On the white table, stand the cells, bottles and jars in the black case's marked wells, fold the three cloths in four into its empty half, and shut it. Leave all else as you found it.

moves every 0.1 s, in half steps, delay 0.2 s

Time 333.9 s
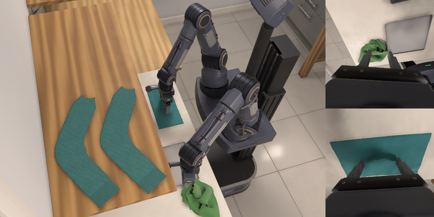C556 R512864509500600500470500595094e544742541 L535830389500600500494500600049e582740443

R501508503
R501508503
R501506503
R501506503
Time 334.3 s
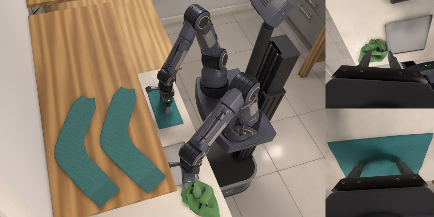C556 R512866509500600500470500595094e543742540 L535830389500600500494500600049e582740443

R501506503
R501506503
R502500501
hold
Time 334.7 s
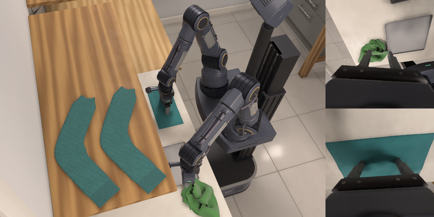C556 R512867509500600500470500595094e542742540 L535830389500600500494500600049e582740443

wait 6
R502502501
R502504501
R502504501500500500491
hold
hold
R502502501
hold
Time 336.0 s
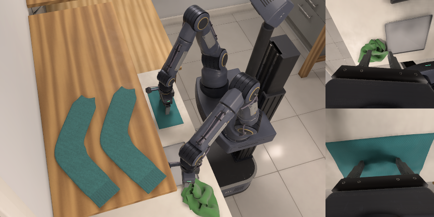C556 R512867509500600500470500595094e542742539 L535830389500600500494500600049e582740443

hold
R501504503498500499492
hold
R501504503500500500500
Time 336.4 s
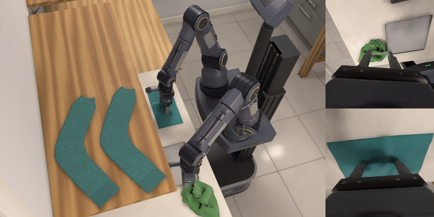C556 R512867509500600500470500595079e542742540 L535830389500600500494500600049e582740443

hold
R502502501500500500492
hold
R501504503
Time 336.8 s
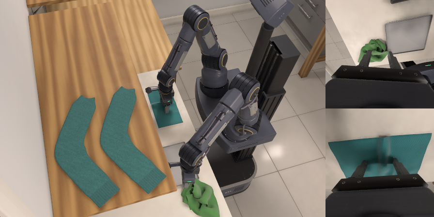C556 R512867509500600500470500595071e542742539 L535830389500600500494500600049e582740443

hold
R501504503500500500492
hold
R502502501
hold
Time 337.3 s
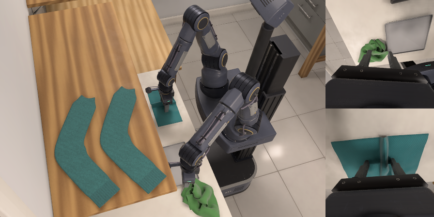C556 R512867509500600500470500595062e542742539 L535830389500600500494500600049e582740443

R501504503498500499492
hold
R502504501500500500500
hold
R501502503500500500491
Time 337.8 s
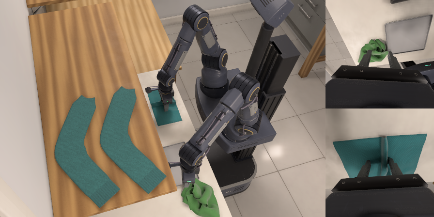C556 R512867509500600500470501595054e542742540 L535830389500600500494500600049e582740443

hold
R502504501
hold
R501504503500500500492
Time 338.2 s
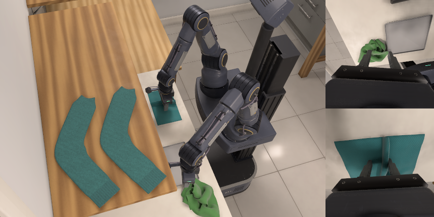C556 R512867509500600500470500595045e542742539 L535830389500600500494500600049e582740443

hold
hold
R502502501
R502502501500500500492
R501504503
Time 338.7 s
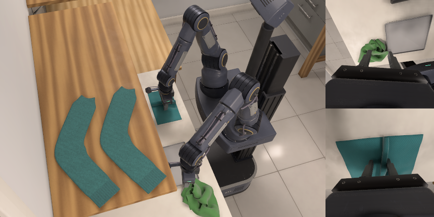C556 R512867509500600500470500595038e542742539 L535830389500600500494500600049e582740443

hold
hold
R501504503500500500491
hold
hold
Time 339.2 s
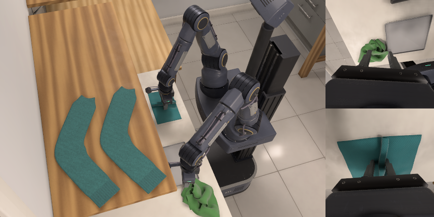C556 R512867509500600500470500595024e542742539 L535830389500600500494500600049e582740443

hold
R501502503500500500492
hold
R502504501
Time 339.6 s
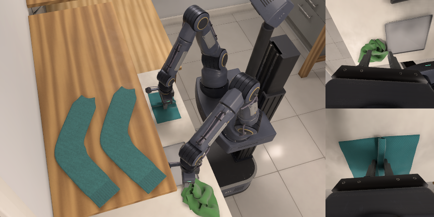C556 R512867509500600500470500595015e542742540 L535830389500600500494500600049e582740443

hold
R502504501500500500493
R502504501500500500493
R502504501498500499494
R502502501498500499494
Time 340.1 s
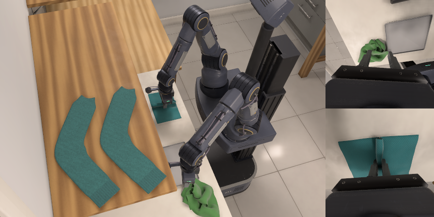C556 R512867509500600500470500595011e542742539 L535830389500600500494500600049e582740443

R502502501500500500495
R502504501
hold
hold
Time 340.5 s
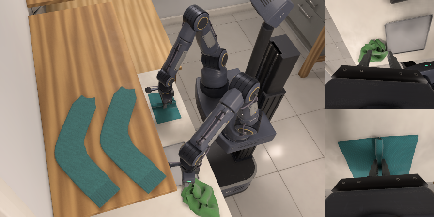C556 R512867509500600500470500596011e542742540 L535830389500600500494500600049e582740443

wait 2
R502494501
R502488501
R502480501
R502470501
R502460501
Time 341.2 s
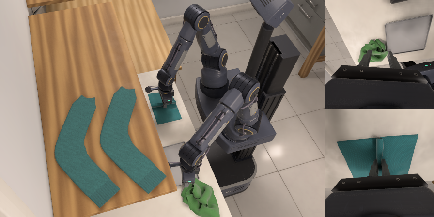C556 R512864509500600500470500595010e544742541 L535830389500600500494500600049e582740443

R501454503
R497448501
R492442499
R480444497499500502500
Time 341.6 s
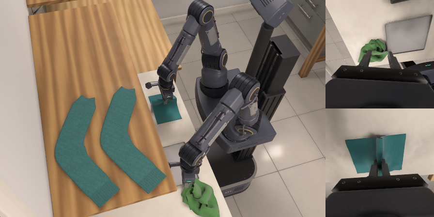C556 R512855509500600500470500595010e549739548 L535830389500600500494500600049e582740443

R468446495499498502500
R458450492499498502500
R453452490
R452452492499498502500
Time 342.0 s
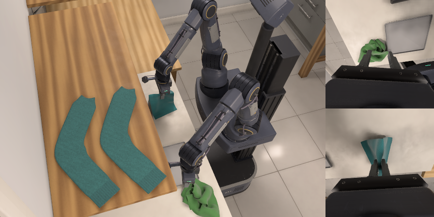C556 R505843508499600499470501595010e551738553 L535830389500600500494500600049e582740443

R454454493499498504500
R452454492
R451460490501498504500
R446476486
